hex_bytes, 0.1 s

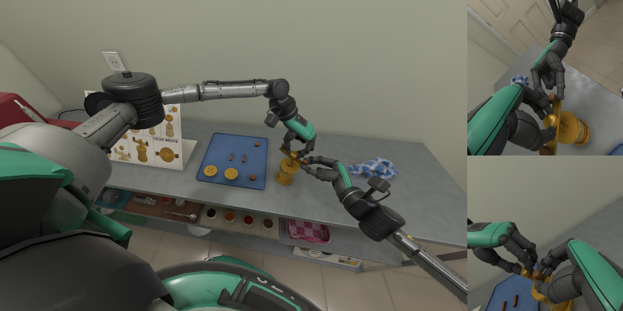R 229 411 310, -75 30 58, 61 -1 79, 11, tips 16 33 125, 23 58 125, 6 59 125, -10 43 55, -22 42 51. L 197 396 354, 0 100 1, -93 0 38, 18, tips 15 -30 124, 25 -63 126, 6 -62 125, -10 -42 56, -22 -42 51. Base. Head 23 46. Camera 560, -2 76 65, 100 2 0

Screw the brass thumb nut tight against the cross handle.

800800800800800800FFF8008008008008008008008008008008008008008008008008058037EF7F3A93F81800800800800800800800800800800800800800800800800800800800800
